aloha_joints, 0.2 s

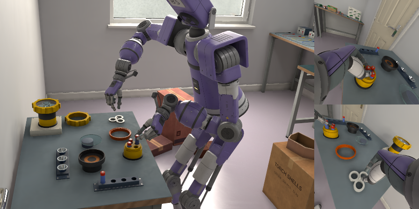R joints 41 89 -57 127 59 -23 27, 345 -255 72, -9 19 -98, 90 43 0, 6, tips 15 31 124, 16 61 125, 6 44 74, -10 40 66. L joints 7 9 -49 124 -66 -90 137, 366 83 85, 80 -15 -58, -18 -98 0, 4, tips 15 -33 124, 16 -61 125, 7 -44 63, -10 -42 56. Torso joints 465. Base. Camera 880 1245 794, -42 -82 -40, -90 43 6
[0.127, 0.162, -0.850, 2.165, -1.154, -1.562, 2.385, 0.04, 0.015, -0.033, 0.124, 0.016, -0.061, 0.125, 0.007, -0.044, 0.063, -0.010, -0.042, 0.056, 0.724, 1.545, -0.996, 2.211, 1.033, -0.408, 0.464, 0.07, 0.015, 0.031, 0.124, 0.016, 0.061, 0.125, 0.006, 0.044, 0.074, -0.010, 0.040, 0.066, 0.465, 0.000, 0.000, 0.000]

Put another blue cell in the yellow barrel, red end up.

[0.119, 0.169, -0.843, 2.118, -1.151, -1.534, 2.434, 0.00, 0.016, -0.044, 0.121, 0.018, -0.051, 0.121, 0.007, -0.044, 0.063, -0.010, -0.042, 0.056, 0.724, 1.545, -0.996, 2.211, 1.033, -0.408, 0.464, 0.07, 0.015, 0.031, 0.124, 0.015, 0.062, 0.126, 0.006, 0.044, 0.074, -0.010, 0.040, 0.066, 0.465, 0.000, 0.000, 0.000]
